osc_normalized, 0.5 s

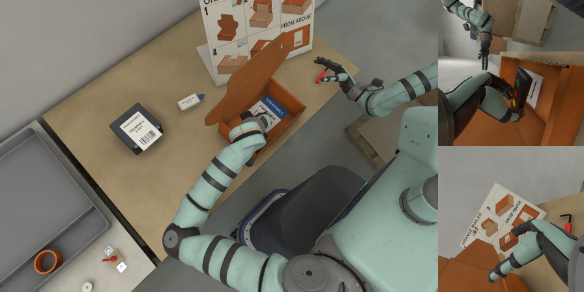R 415 -304 151, 77 63 13, 64 -72 -28, 81, tips 13 -10 103, 18 89 104, 3 90 105. L 443 -27 105, 51 -13 -85, 25 97 0, 32, tips 13 -16 104, 18 -62 105, 3 -60 105. Base. Camera 284 319 858, 21 -27 -94, -69 -73 5

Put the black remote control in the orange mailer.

[0.000, 0.000, 0.000, 0.000, 0.000, 0.000, -1.00, 0.000, 0.000, 0.000, 0.000, 0.000, 0.000, 0.000, 0.000, 0.000, 0.036, 0.007, -0.387, 0.000, 0.000, 0.000, 0.58, 0.000, 0.000, 0.000, 0.000, 0.000, 0.000, 0.000, 0.000, 0.000, 0.000, 0.000, 0.000]
